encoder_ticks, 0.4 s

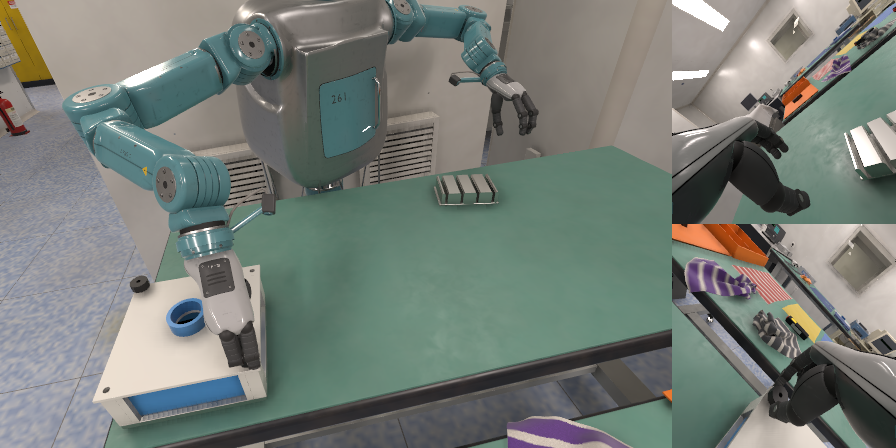R joints 38 83 -33 93 59 -56 43, 505 -565 106, 0 0 -100, 89 -46 0, 11, tips 10 28 125, 20 63 125, 6 45 69. L joints 53 79 -61 139 26 -46 59, 461 239 132, 32 -11 -94, -88 33 -34, 61, tips 15 -9 125, 21 -85 125, 4 -85 125. Torso joints 263. Base. Camera 819 -666 503, -62 53 -57, 69 72 -8
2478,2987,1670,3108,2719,1408,2532,11,10,28,125,20,63,125,6,45,69,2654,2948,1354,3632,2342,1527,2724,61,15,-9,125,21,-85,125,4,-85,125,263,0,0,2048

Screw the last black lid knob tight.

2478,2987,1671,3108,2719,1407,2533,15,17,25,124,14,68,125,7,45,68,2654,2947,1354,3632,2342,1526,2724,61,15,-9,125,21,-85,125,4,-85,125,263,0,0,2048
